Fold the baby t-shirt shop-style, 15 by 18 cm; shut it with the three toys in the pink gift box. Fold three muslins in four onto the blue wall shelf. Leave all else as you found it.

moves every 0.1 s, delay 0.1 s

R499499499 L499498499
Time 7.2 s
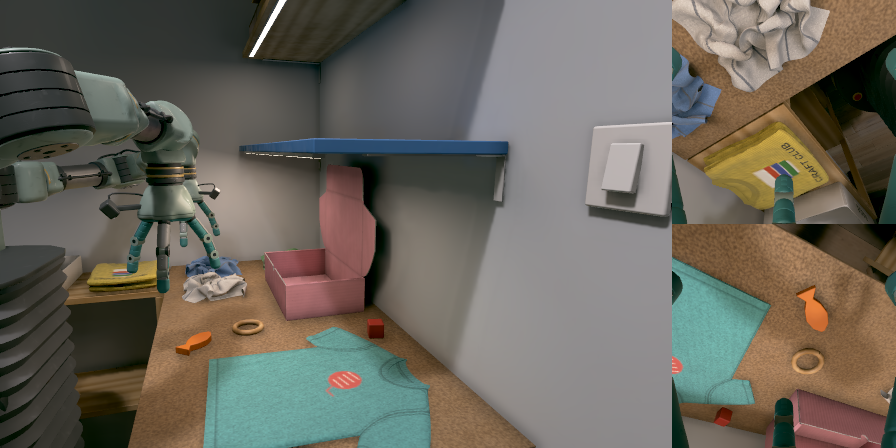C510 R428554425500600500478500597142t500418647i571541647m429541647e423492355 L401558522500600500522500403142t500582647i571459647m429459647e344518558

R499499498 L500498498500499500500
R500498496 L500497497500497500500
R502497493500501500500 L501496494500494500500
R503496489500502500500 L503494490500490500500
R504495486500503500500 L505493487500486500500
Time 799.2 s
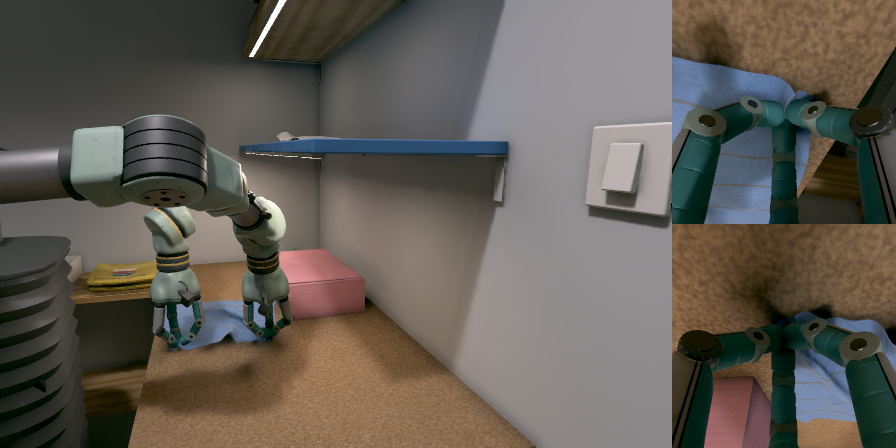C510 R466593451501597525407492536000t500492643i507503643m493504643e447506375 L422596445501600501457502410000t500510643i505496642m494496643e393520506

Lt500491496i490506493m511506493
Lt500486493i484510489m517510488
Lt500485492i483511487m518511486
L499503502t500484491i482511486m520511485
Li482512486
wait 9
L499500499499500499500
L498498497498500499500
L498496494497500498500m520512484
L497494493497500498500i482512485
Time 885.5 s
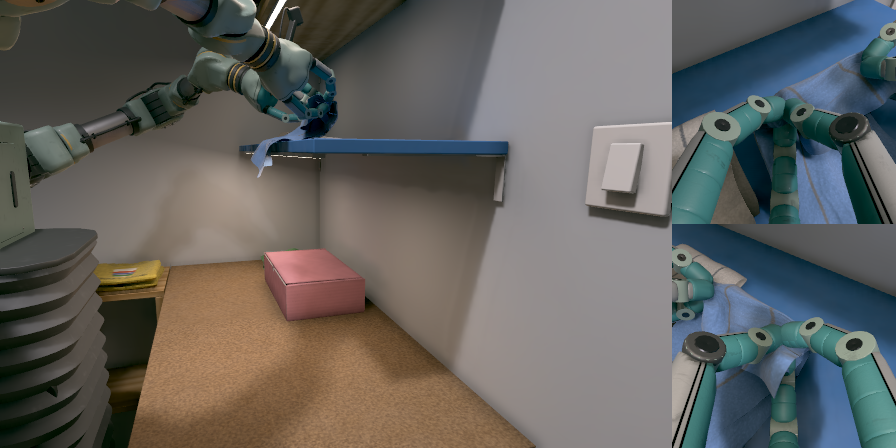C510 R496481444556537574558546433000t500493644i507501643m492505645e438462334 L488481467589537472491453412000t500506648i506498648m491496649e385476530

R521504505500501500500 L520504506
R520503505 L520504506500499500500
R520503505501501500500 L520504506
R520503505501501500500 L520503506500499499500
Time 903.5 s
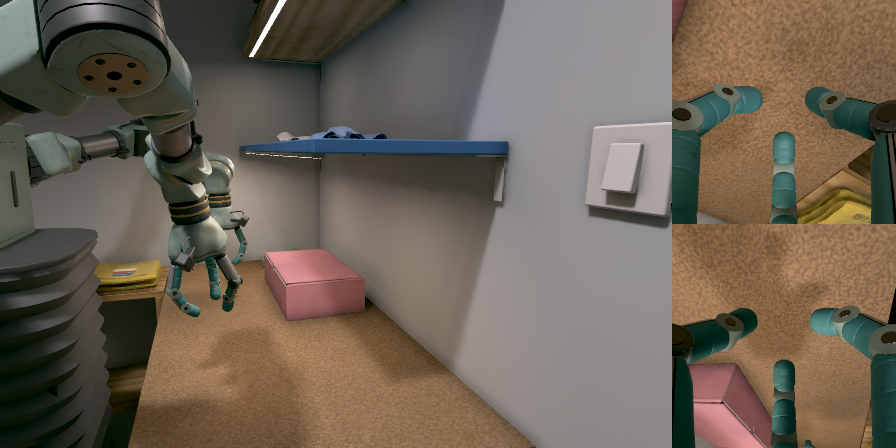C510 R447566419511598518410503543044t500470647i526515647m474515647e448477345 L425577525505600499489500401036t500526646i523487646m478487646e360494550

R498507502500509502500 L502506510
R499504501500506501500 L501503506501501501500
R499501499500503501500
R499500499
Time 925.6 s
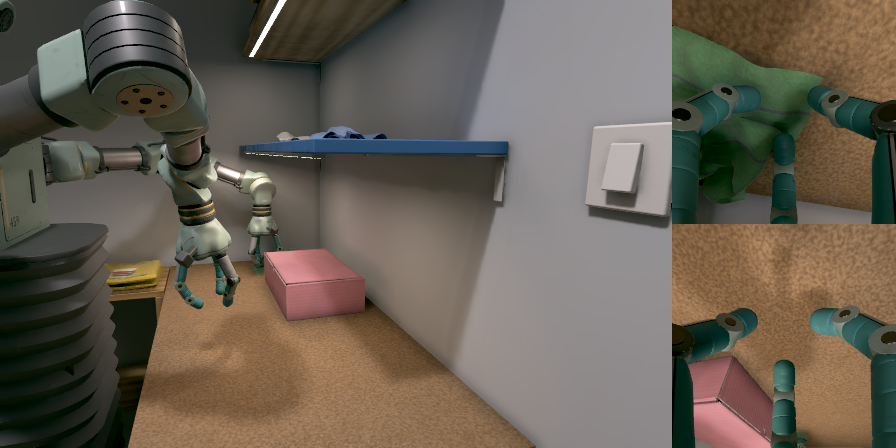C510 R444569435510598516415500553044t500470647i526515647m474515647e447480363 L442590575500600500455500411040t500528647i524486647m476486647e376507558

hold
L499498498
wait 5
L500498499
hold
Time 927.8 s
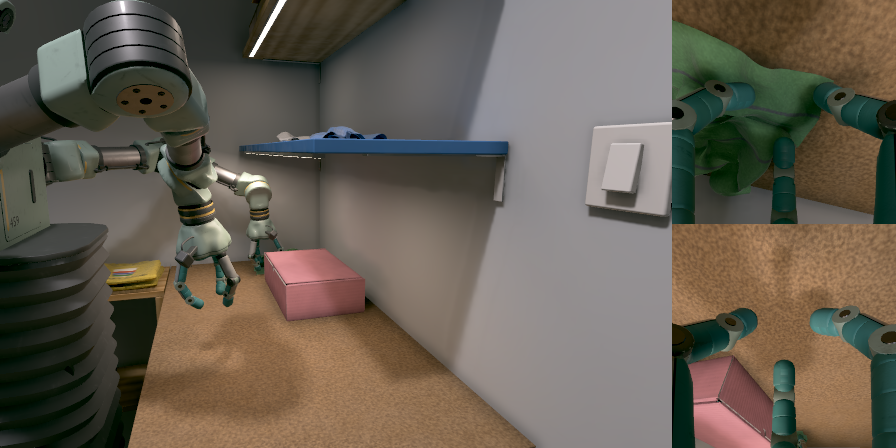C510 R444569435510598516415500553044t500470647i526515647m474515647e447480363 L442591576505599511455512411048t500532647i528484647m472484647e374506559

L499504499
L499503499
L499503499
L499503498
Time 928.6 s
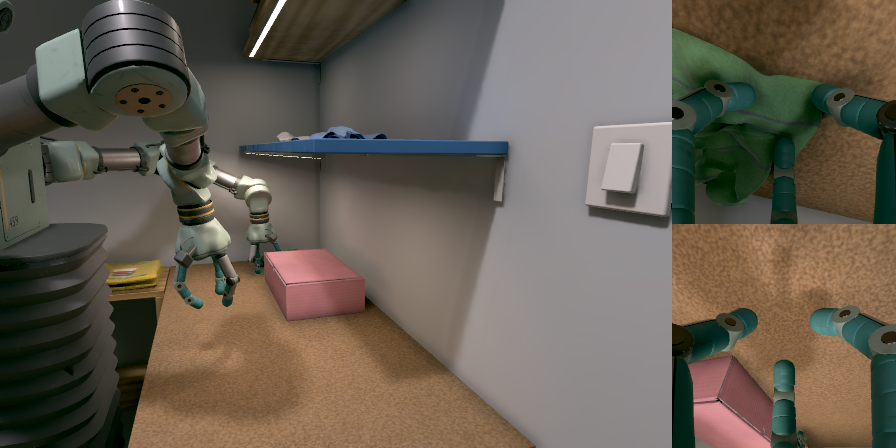C510 R444569435510598516415500553044t500470647i526515647m474515647e447480363 L442594576505599511455512411047t500531646i528484647m472484647e375508559

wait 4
L499499499
L499500499
L499501499
L499502499
hold
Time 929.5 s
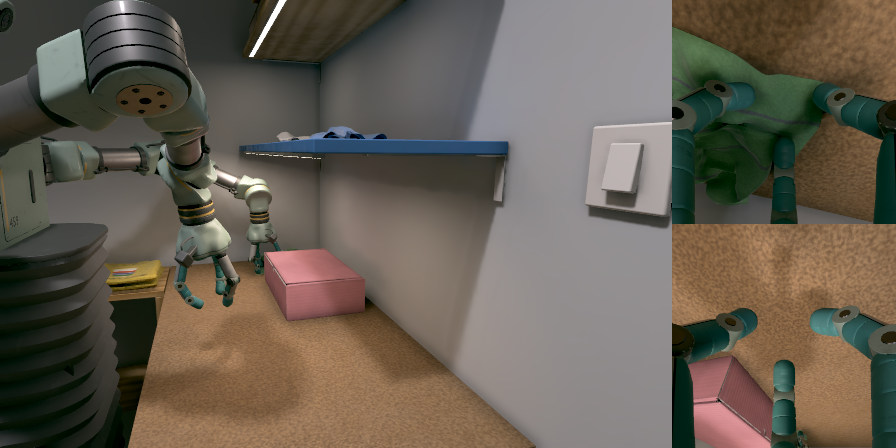C510 R444569435510598516415500553044t500470647i526515647m474515647e447480363 L442594576505599510455512411048t500532646i528484647m472484647e374508559

hold
L499501498
L498501496501501499500
L497501492
L496501489
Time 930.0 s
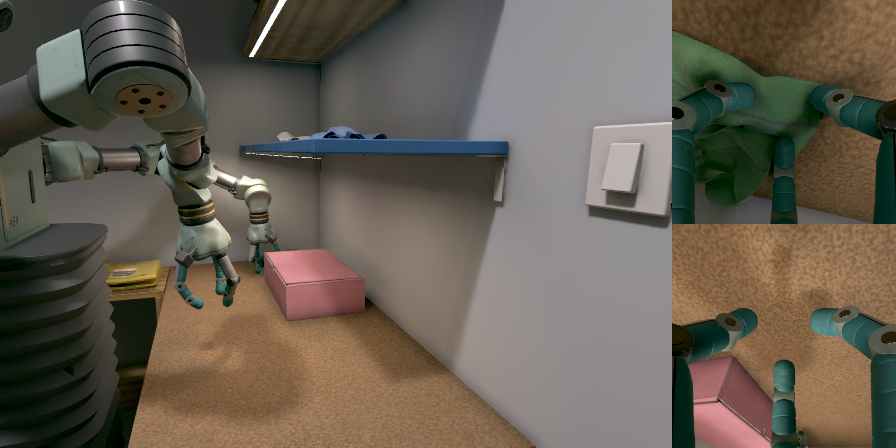C510 R444569435510598516415500553044t500470647i526515647m474515647e447480363 L442594575505599511455512412046t500530646i528484647m472484647e374508559

L495501487500501499500t500504501
L495500487t500506502
L495500487500502500500t500507502
L495500487t500508503
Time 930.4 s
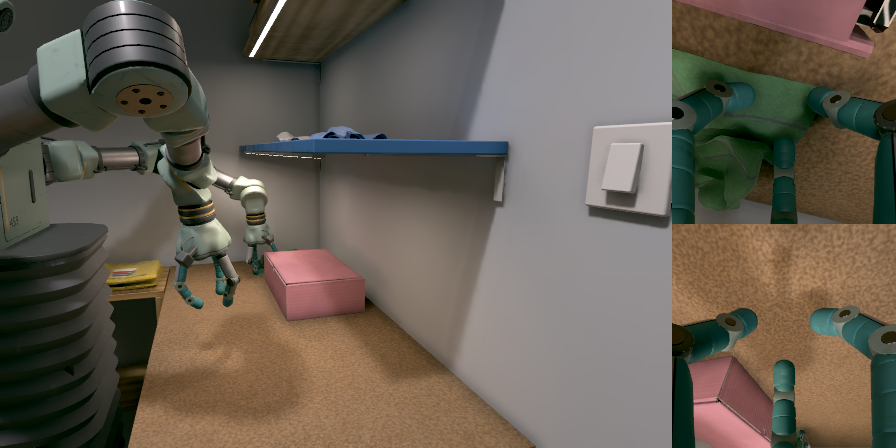C510 R444569435510598516415500553044t500470647i526515647m474515647e447480363 L441594571507599511454512412045t500528645i528484647m472484647e372507560

L495501487499501501500t500508502
L496502487497501502500t500509502
L496502489497501502500
L497502491497501502500t500508502
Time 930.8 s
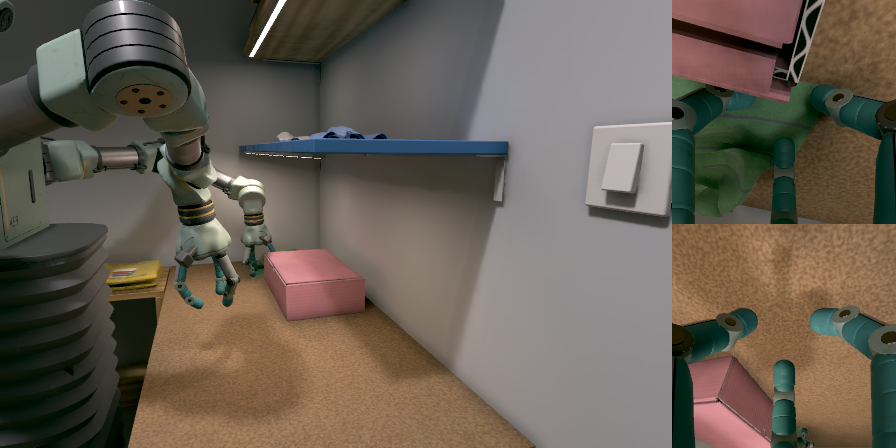C510 R444569435510598516415500553044t500470647i526515647m474515647e447480363 L440594567505600508452510413047t500530646i528484647m472484647e372506560

Lt500508502
Lt500508502
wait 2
L496502497500501500500
L493502497
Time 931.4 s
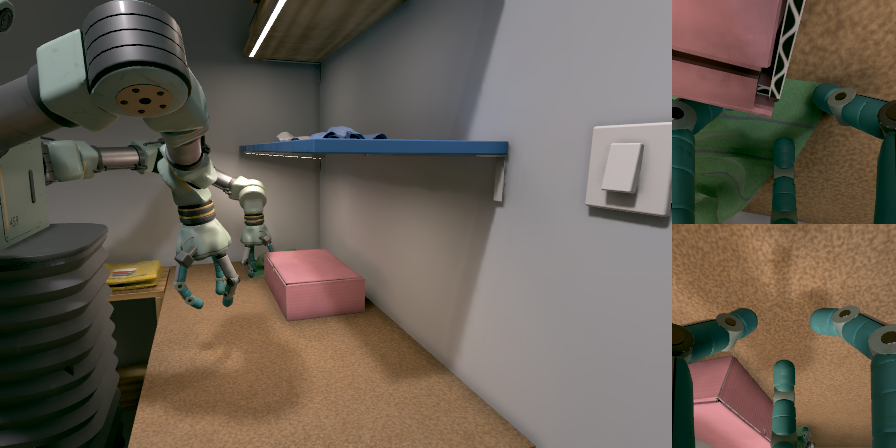C510 R444569435510598516415500553044t500470647i526515647m474515647e447480363 L439594566504600506452507413048t500532646i528484647m472484647e372507560

L491502497500502500500
L490502497
L490502497500503501500
L490502497499503501500
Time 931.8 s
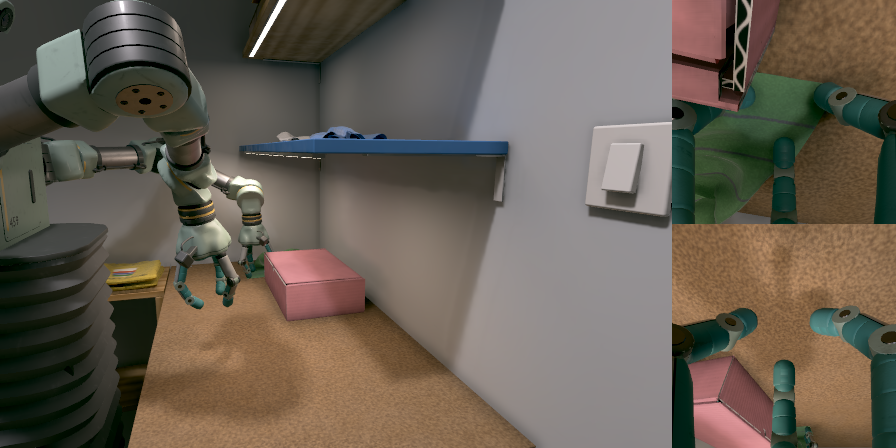C510 R444569435510598516415500553044t500470647i526515647m474515647e447480363 L437594565504600505450507414048t500533646i528484647m472484647e370506561

L491503498497504502500
L491503498496504503500
Lt500505502
hold
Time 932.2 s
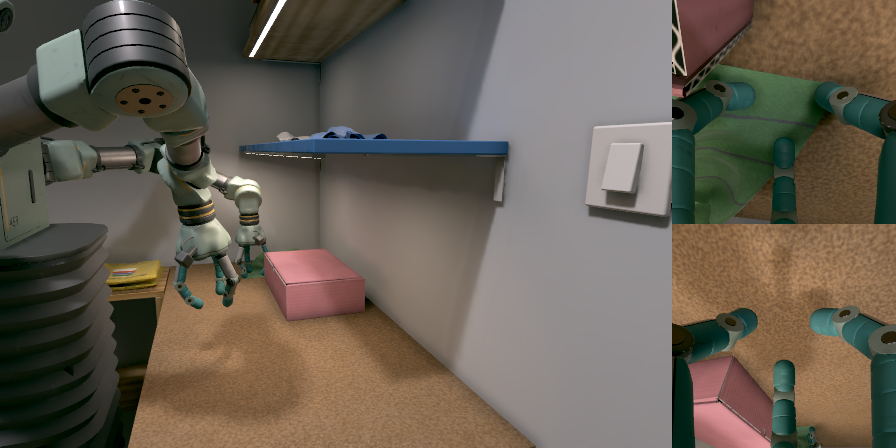C510 R444569435510598516415500553044t500470647i526515647m474515647e447480363 L435595564502600502446502416049t500534647i528484647m472484647e369506562

hold
Lt500504501
Lt500503501
L497503499
hold
L497504499t500503501
Lt500502501
Lt500502500
hold
Lt500499500i499501500m501502500
Lt500496499i496503499m503503499
Lt500492498i491505497m508505497
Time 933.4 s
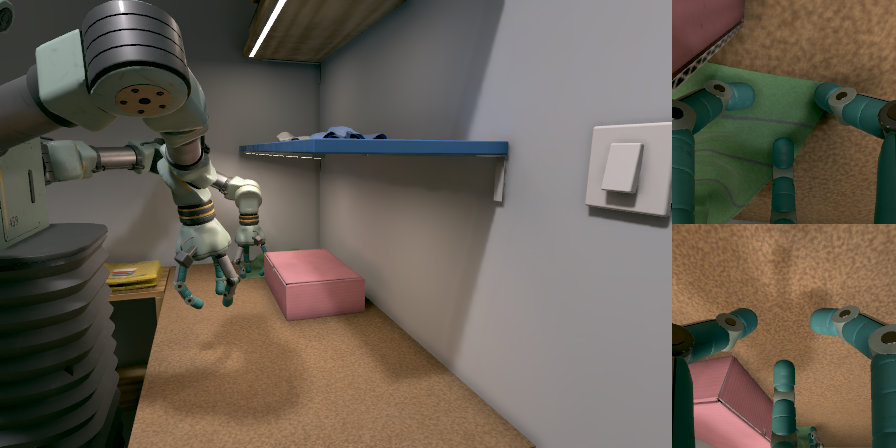C510 R444569435510598516415500553044t500470647i526515647m474515647e447480363 L434595564501600501445501416048t500532647i527484647m473484647e369507562

Lt500489497i487508495m512508496
L498504500t500485495i483510492m516510493
L499503501i487507495m513508495
Lt500492498
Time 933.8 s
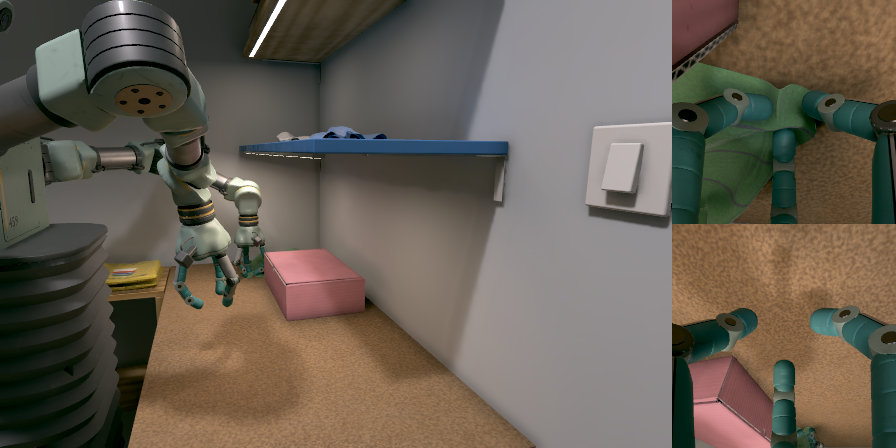C510 R444569435510598516415500553044t500470647i526515647m474515647e447480363 L433596564501600500445501416018t500520643i513493641m486492641e369507562

L500501500t500498501i500500501m501500501
Lt500502503i504498504m496498504
L499502499t500503503i505497504m495497504
Lt500504503i505497503m495497503
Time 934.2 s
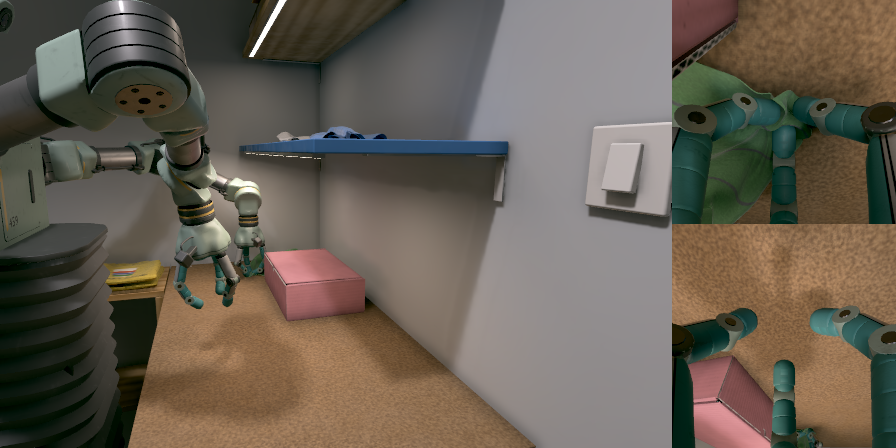C510 R444569435510598516415500553044t500470647i526515647m474515647e447480363 L434596564501600501445501416012t500516642i511493642m489493642e369507562

Lt500504503i504498502
L500503500t500505503i504498502m495497502
Lt500507503i506497503m494496503
Lt500509503i508495503m492495503
L499503499t500509503i509495503m492495503
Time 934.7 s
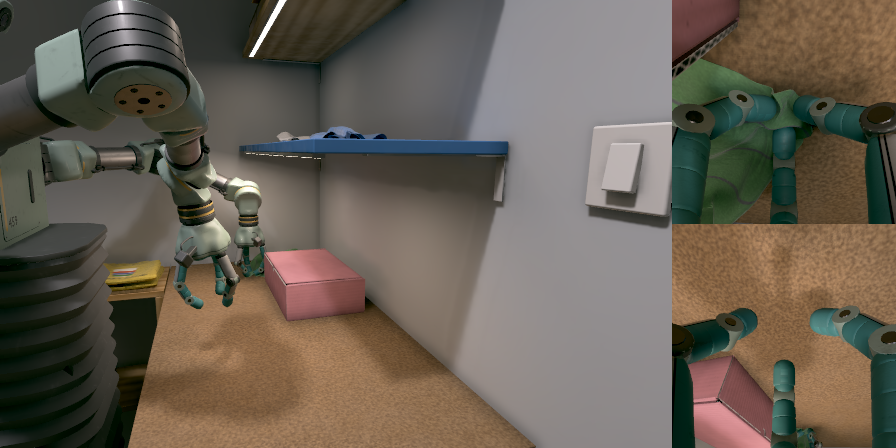C510 R444569435510598516415500553044t500470647i526515647m474515647e447480363 L434596564501600501445501416016t500517643i514493643m486492643e369507562

Lt500510504i509494504m491495504
Lt500510504i509494504m491495504
Lt500506503i505497503m494497503
L498504499t500506503i505497503m495497503
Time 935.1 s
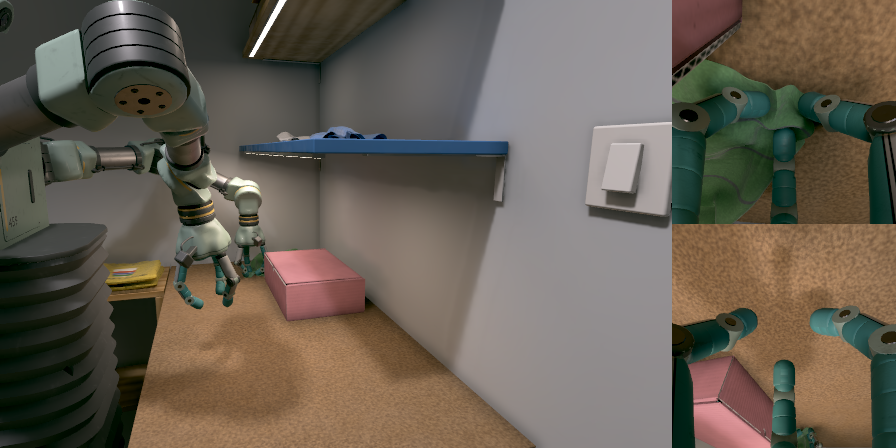C510 R444569435510598516415500553044t500470647i526515647m474515647e447480363 L434595564501600501445502416025t500521645i518490645m482490645e369507562

Lt500502501i500500501m500500501
L498504499t500496499i493504497m507504497
Lt500491497i487507494m513507494
Lt500492497i488507495m511506495
L499502501t500490496i488507494m512506494
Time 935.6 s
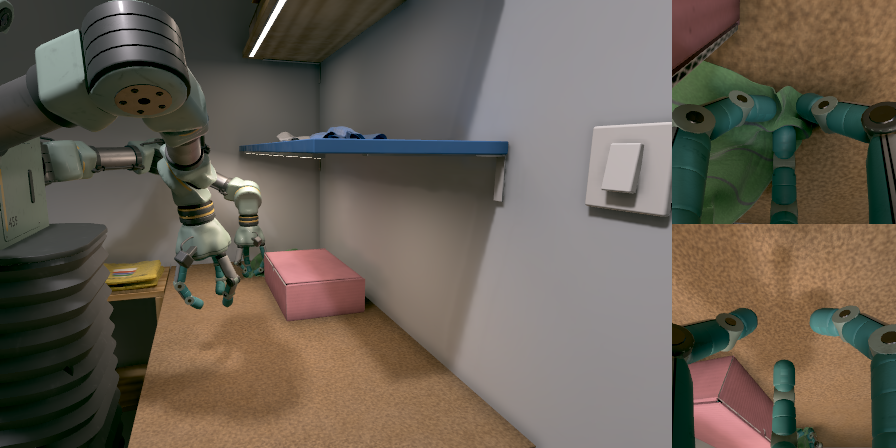C510 R444569435510598516415500553044t500470647i526515647m474515647e447480363 L434596564501600501445501416011t500516643i511494642m490494642e369507562

L499501501t500494498i494504497m506504497
L499502500t500498501i497501500m503501500
Lt500502503i500498502m500499502
L499502500t500503503i502497503m498498503
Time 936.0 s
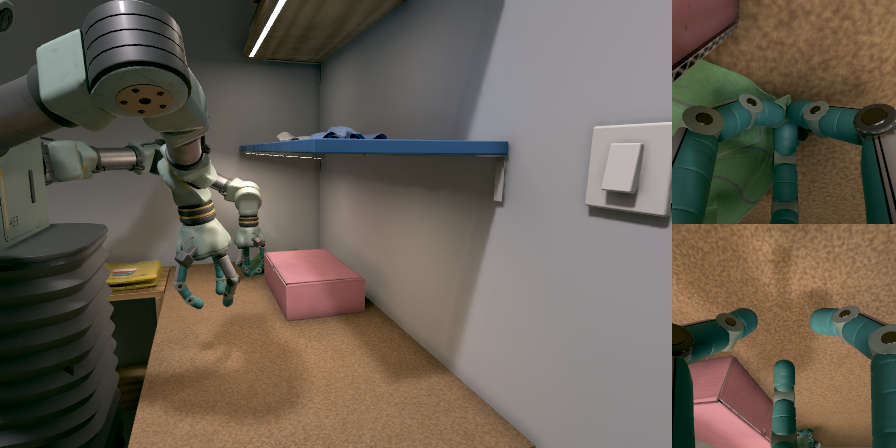C510 R444569435510598516415500553044t500470647i526515647m474515647e447480363 L434596564501600501445501416003t500511642i508497642m492497641e369507562

Lt500504503i503498502m498498502
Li503498502m497498502
L499504500t500506503i505497503m495497503
Li506496503m494496503
Lt500506504i506496504m494496504
L499503500t500505503i503498502m497497502
Lt500500501i497501499m503501499
Lt500495498i490505495m510505495
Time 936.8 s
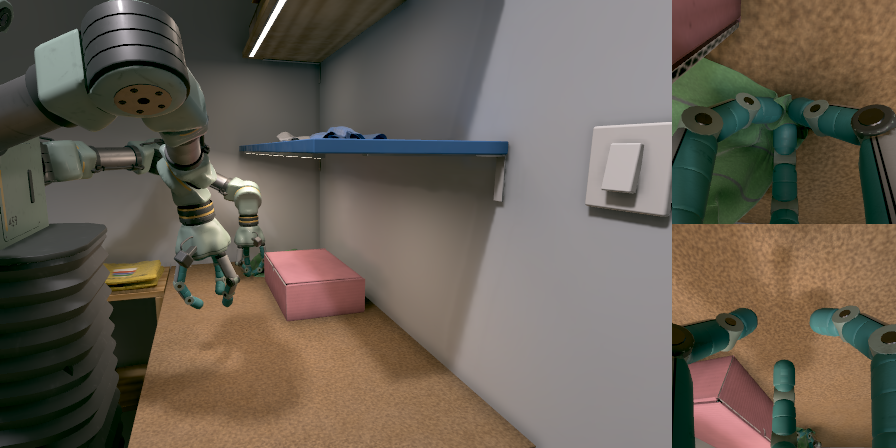C510 R444569435510598516415500553044t500470647i526515647m474515647e447480363 L434596564501600501445501416007t500512644i510495644m490495644e369507562

hold
L499503500t500491496i487507492m514507492
hold
Lt500486492i481510486m520510486
Lt500486492i479511485m521511485
Lt500485492
hold
Li479511484m521511484
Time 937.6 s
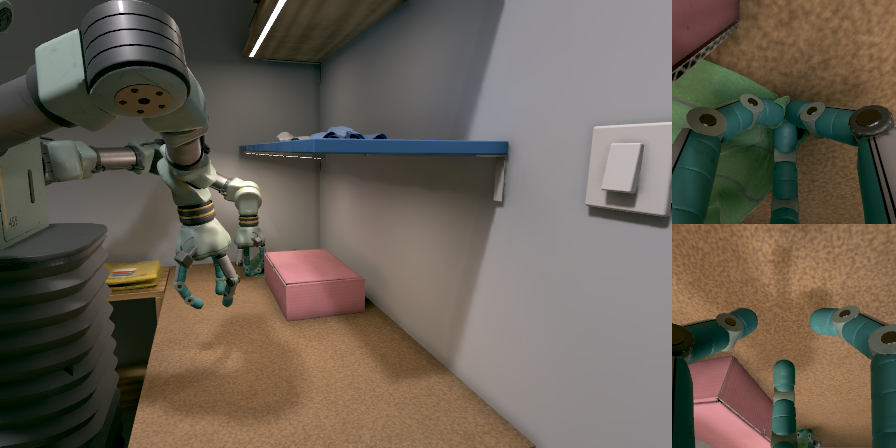C510 R444569435510598516415500553044t500470647i526515647m474515647e447480363 L434596564501600501445501416001t500510643i508497643m492497643e369507562

Lt500485491
L499503500m522511484
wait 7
R500499498 L497500499500501500500
R501499497 L494497498
R503499494 L489491496500502501500
R503499491 L485485493500502501500
R503499489 L483479489500502501500
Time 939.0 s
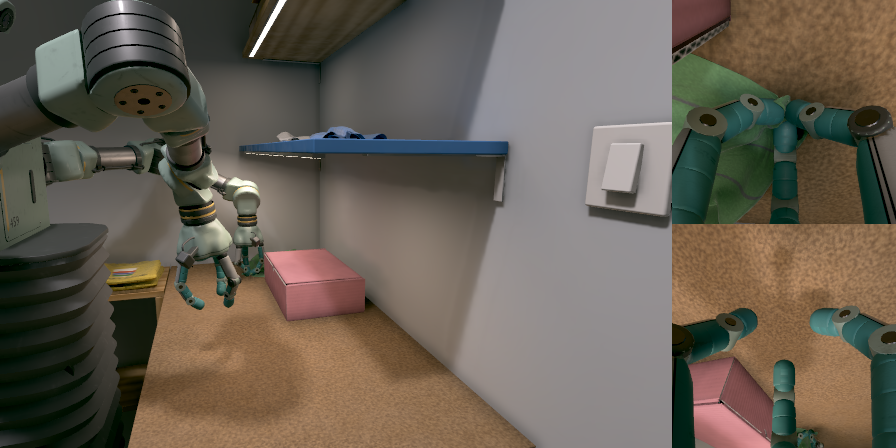C510 R445569434510598516415500553044t500470647i526515647m474515647e447480362 L432595564501600500444501417001t500509643i508497643m492497643e367506563

R504499489 L481477485
R504499490 L481477481499499500500
R504499492 L481478478498497500500
R503499493 L483479474498495500500
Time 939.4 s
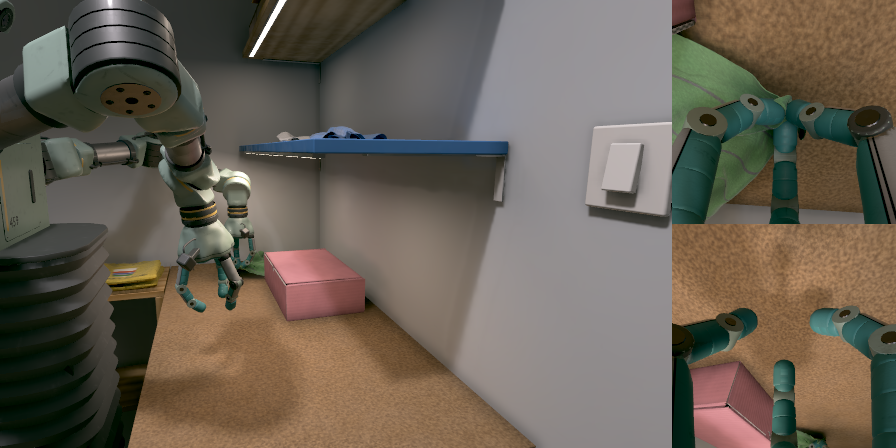C510 R446569430510598516415500553044t500470647i526515647m474515647e446480358 L425588559500600500443500418001t500509643i508497643m492497643e360501565

R503499493 L485481471498493500500
R502499493 L490484470498492500500
R502499493 L495488469498491500500
R503499493 L500493470498491500500
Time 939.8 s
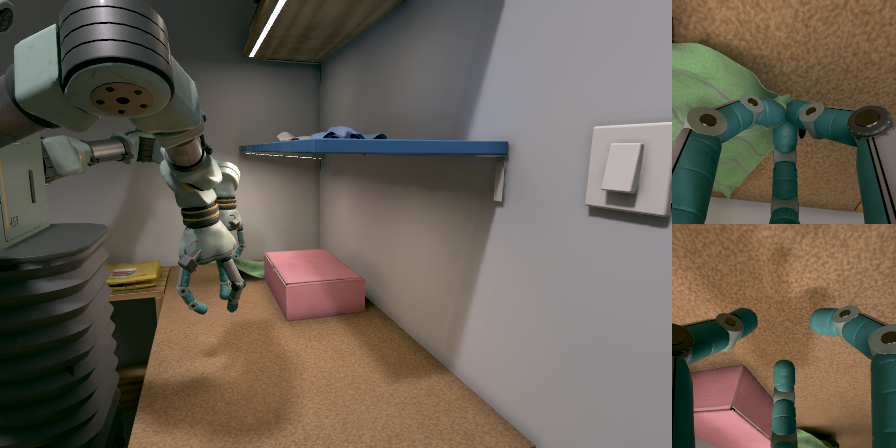C510 R448569428510598516415500553044t500470647i526515647m474515647e445480355 L420581549501600498450498413001t500509643i508497643m492497643e355498567

R504499492 L504496470498490500500
R504499491 L507497469498490501500
R504499490 L508497468498489501500
R504499490 L508497467499488500500
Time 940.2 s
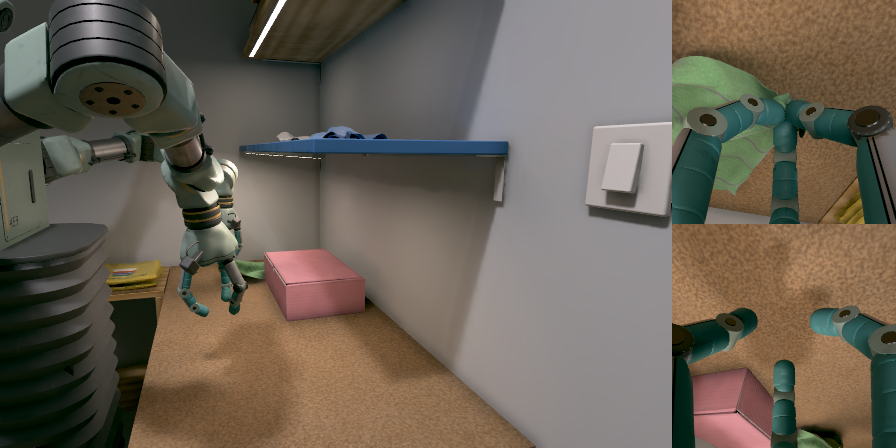C510 R449569426510598516415500553044t500470647i526515647m474515647e445481352 L421579537501600495462496408001t500509643i508497643m492497643e358498565

R504499490 L508498466499487500500
R504499490 L508498465499488500500
R504499491 L509498466498489500500
R504499491 L509498467498490500500
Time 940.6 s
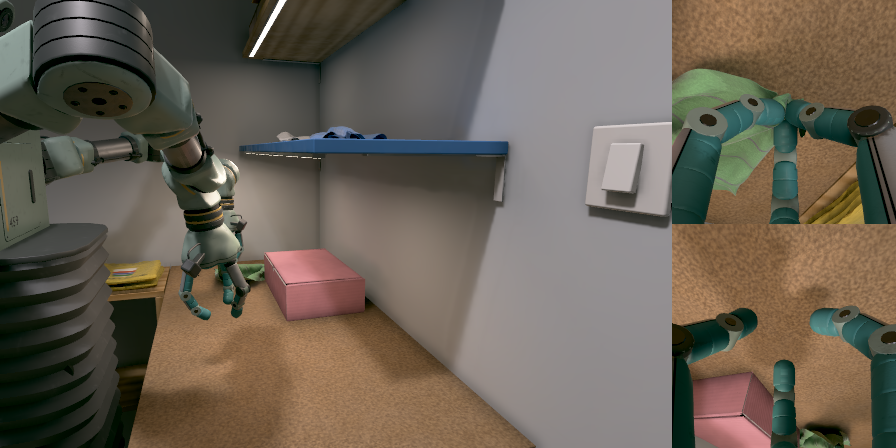C510 R451569422510598516415500553044t500470647i526515647m474515647e443481347 L425579523501600494479494402001t500509643i507497643m492497643e368498561

R504499491 L509499467499491500500e526499486
R504499491 L510499468499492500500
R504499491e498500495 L510500469499493500500
R503499492e498499495 L511501469499494500500
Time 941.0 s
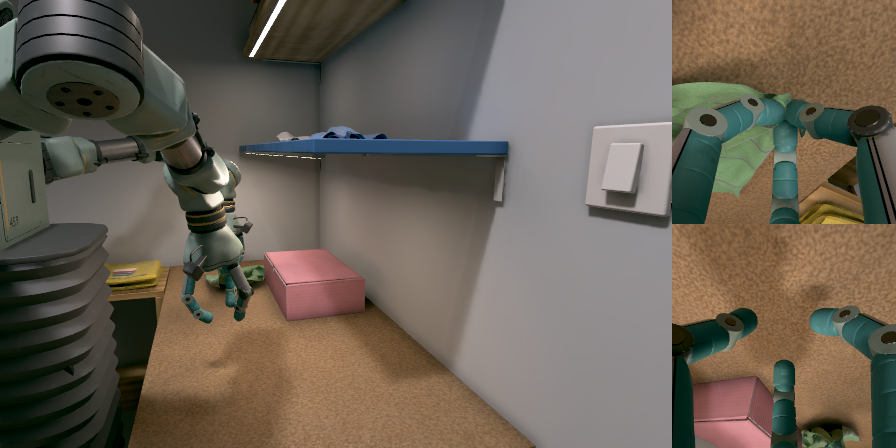C510 R453569419510598516415500553044t500470647i526515647m474515647e443482345 L428579512502600493489493401001t500509643i507497643m492497643e375498558

R503498492 L512501470500494500500
R503499492 L513502470500494499500
R503499492e499507492 L514502471499495499500
R503499492e499509490 L514504471499495498500
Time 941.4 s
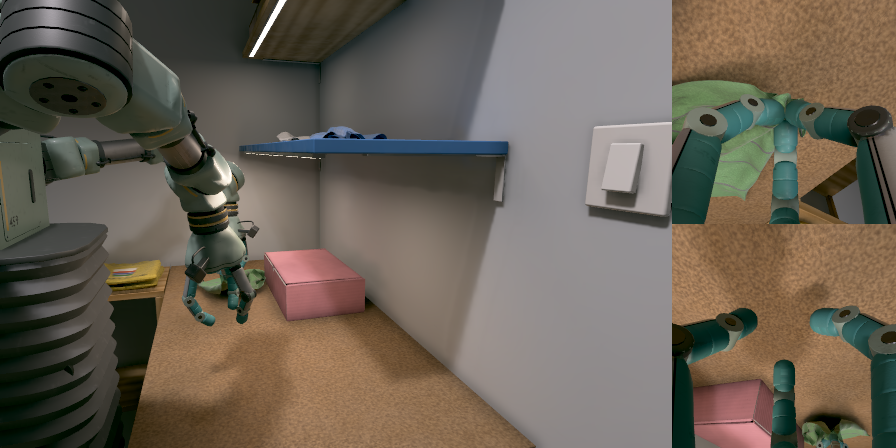C510 R455569416510598516415500553044t500470647i526515647m474515647e442481342 L433579501502600493498493400001t500509643i507497643m492497643e384499552

R503499493e499509490 L515503471499496498500
R503499493e499507493 L514503473500497498500
R502499494 L512503477500498499500
R501498496 L508502484500498499500
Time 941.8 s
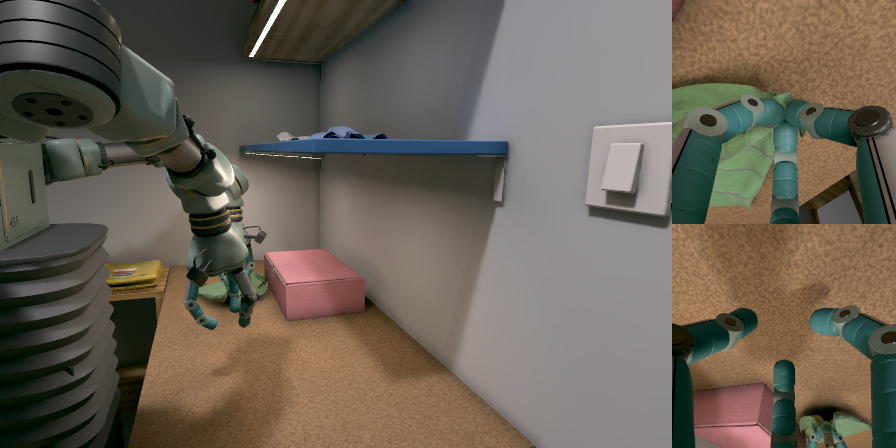C510 R456569413510598516415500553044t500470647i526515647m474515647e441484339 L439581490504600492503492400001t500509643i507497643m492497643e392501545

R500498498 L505501490
hold
R499499500
L499499500
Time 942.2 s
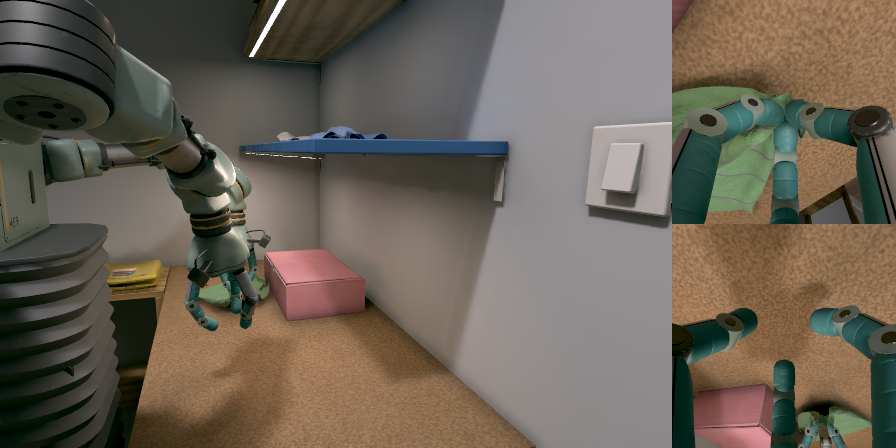C510 R457569412510598516415500553044t500470647i526515647m474515647e440485337 L442582485505600492505492400001t500509643i507497643m492497643e396502541

hold
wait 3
R499498501 L499499502
hold
hold
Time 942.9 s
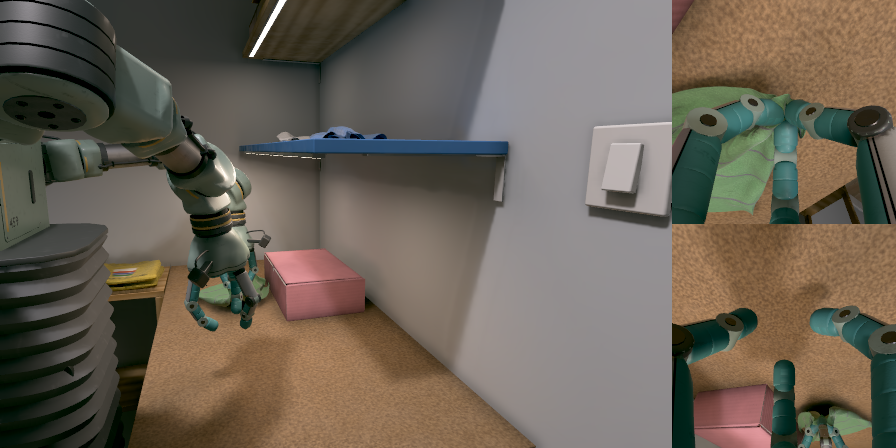C510 R457569412510598516415500553044t500470647i526515647m474515647e440485338 L442582485505600492505492400001t500509643i507497643m492497643e396502541

hold
L499500496
L500500491
L502501483
L502502477
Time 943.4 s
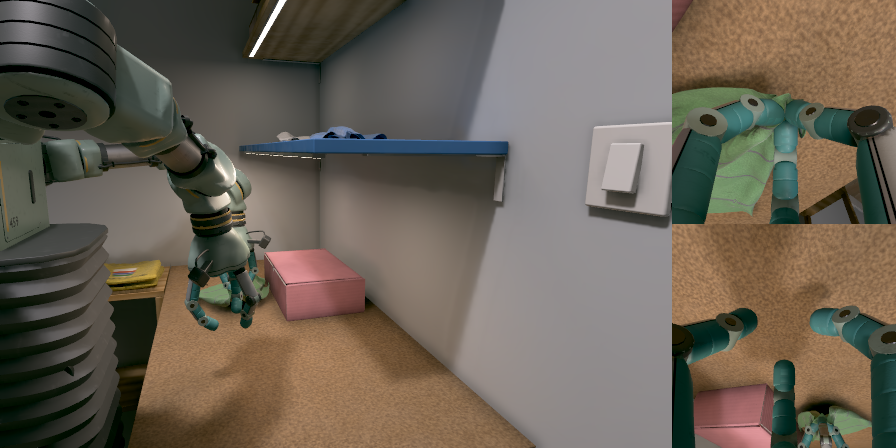C510 R457569412510598516415500553044t500470647i526515647m474515647e440485338 L442583484505600492505492400001t500509643i507497643m492497643e396502541

L501504471500501499500
L499504469500501498500
L497504471499502498500
L495504475499502497500
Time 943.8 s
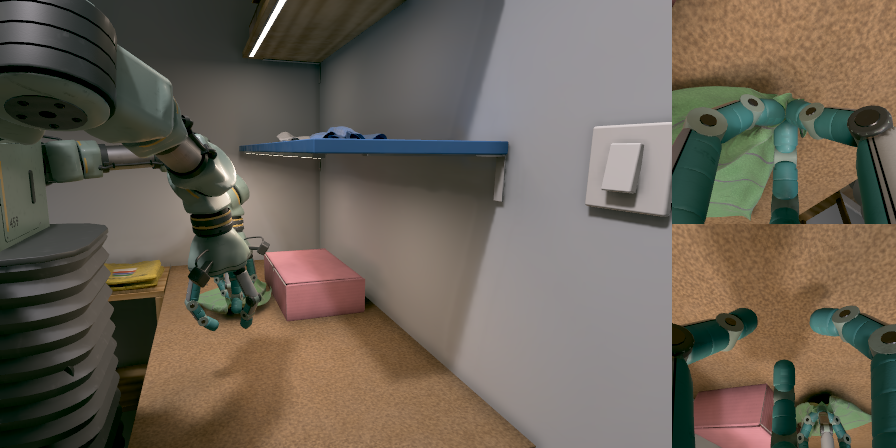C510 R457569412510598516415500553044t500470647i526515647m474515647e440485338 L443584474506599492504492400001t500509643i507497643m492497643e402504534

L491505480499503497500
L487505483500503497500
L481505486500505497500
L475504486500506496500
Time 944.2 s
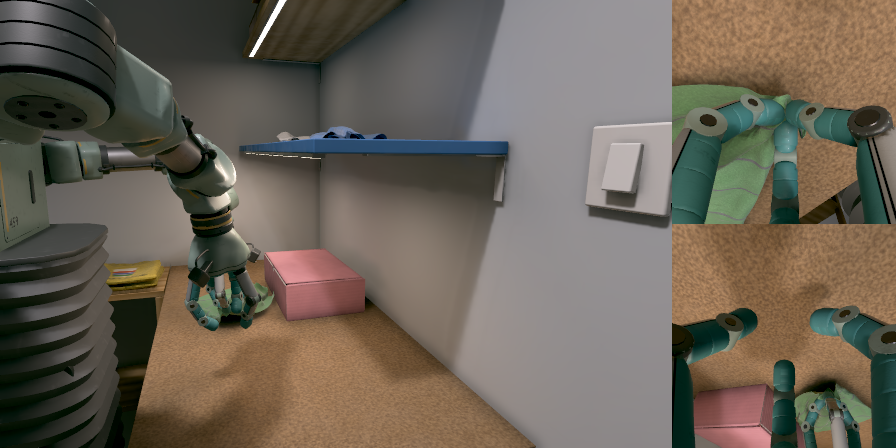C510 R457569412510598516415500553044t500470647i526515647m474515647e440485338 L441587465509599491500491400001t500509643i507497643m492497643e405506530

L470505488501507495500
L467505489501508495500
L467504491501507496500
L469503494501506496500
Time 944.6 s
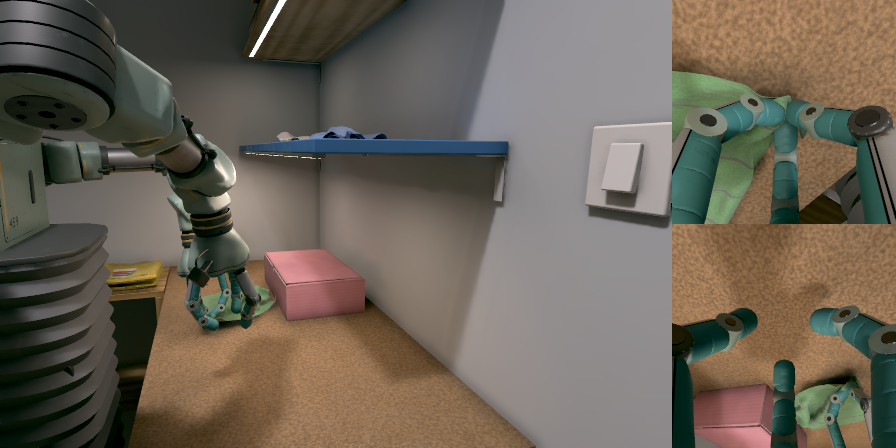C510 R457569412510598516415500553044t500470647i526515647m474515647e440485338 L431589460515599491491493401001t500509643i507497643m492497643e405507529

L470503499501506496500
L470503502501505496500
L472502505501504496500
L474502507501503497500
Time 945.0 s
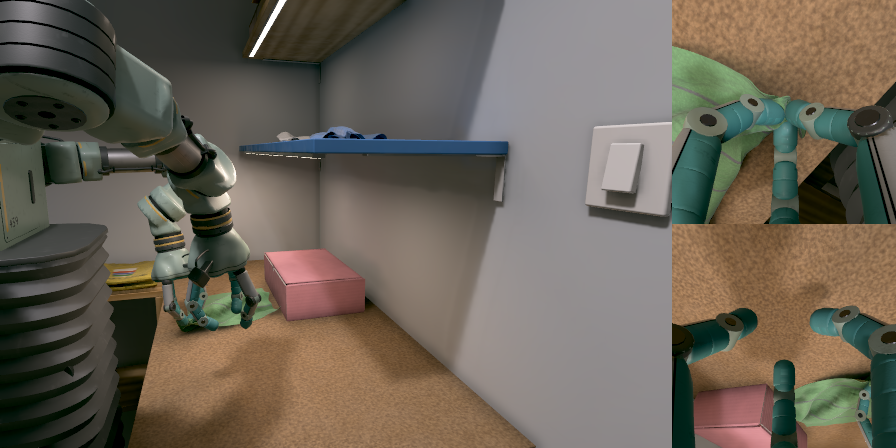C510 R457569412510598516415500553044t500470647i526515647m474515647e440485338 L419590459519598491483494402001t500509643i507497643m492497643e405508530

L481501506500503497500
L487500505
L494499503500501499500
L497499501
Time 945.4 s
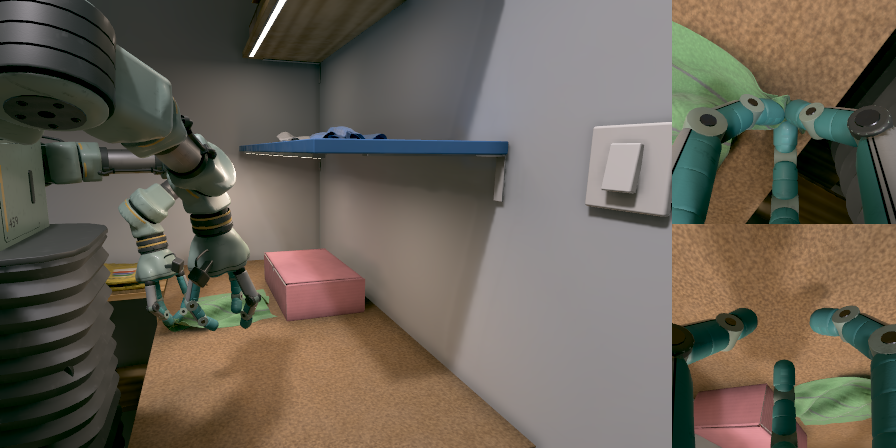C510 R457569412510598516415500553044t500470647i526515647m474515647e440485338 L412591461523597491479496402001t500509643i507497643m492497643e404509532

hold
hold
B496500500
B484500500
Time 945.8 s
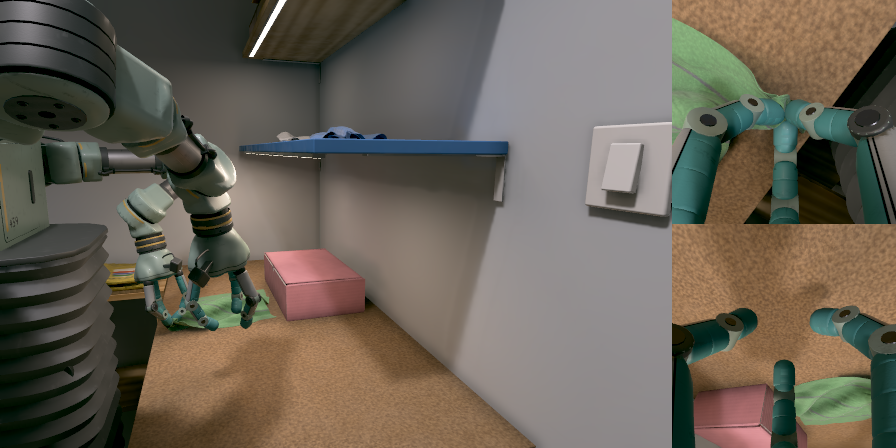C510 R457569412510598516415500553044t500470647i526515647m474515647e440485338 L412591461523597491479496402001t500509643i507497643m492497643e404509532

B470500500
B465500500
B472500500
B486500500
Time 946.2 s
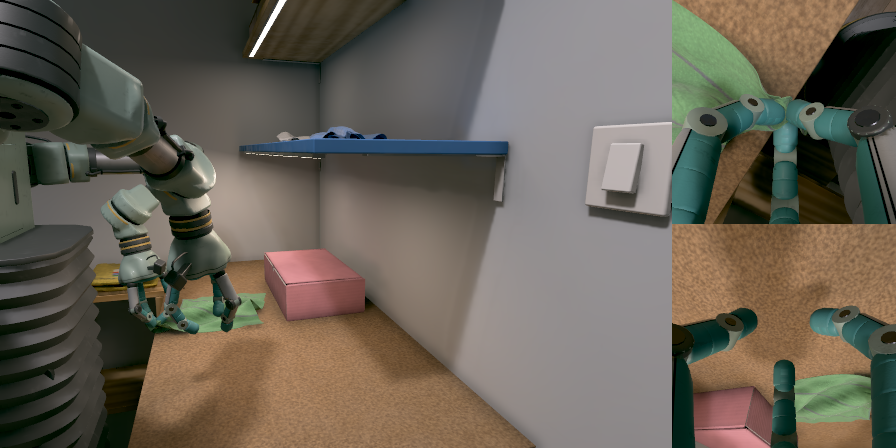C510 R447569409510598516415500553044t500470647i526515647m474515647e430484334 L402591458523597491479496402001t500509643i507497643m492497643e394509528

hold
hold
L503501502
hold
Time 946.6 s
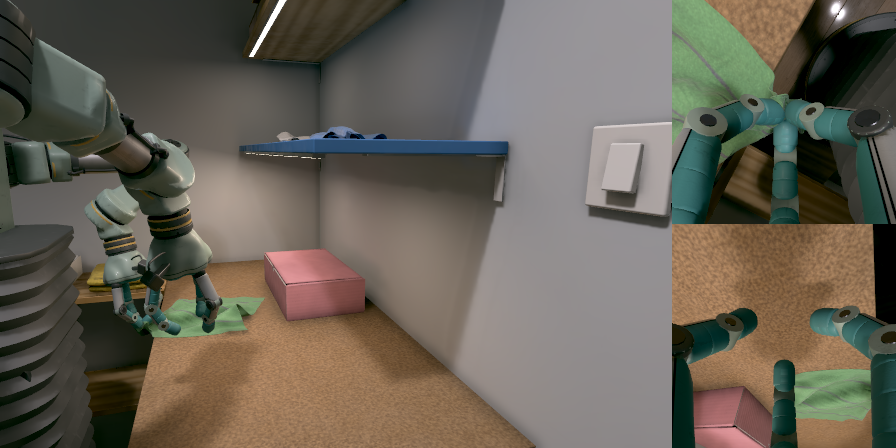C510 R444569408510598516415500553044t500470647i526515647m474515647e427485334 L399591457523597491479496402001t500509643i507497643m492497643e390509528

hold
hold
hold
hold
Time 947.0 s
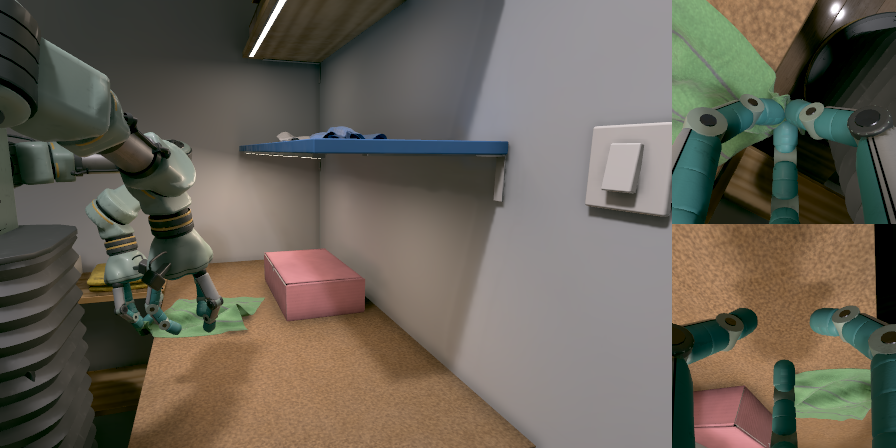C510 R443569407510598517415500553044t500470647i526515647m474515647e427484333 L398591457523597491478496402001t500509643i507497643m492497643e391509527

hold
hold
hold
R498498501
